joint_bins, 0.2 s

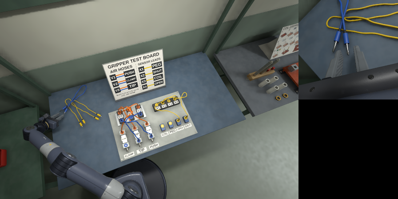R joints -39 75 28 -47 73 90, 701 324 43, 56 -45 -69, -62 -79 1, 25. Torso joints 438. Base. Camera 209 -142 1086, 35 -16 -92, -34 -94 3

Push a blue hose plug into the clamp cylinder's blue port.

129 132 124 125 129 129 58 128 128 128 128
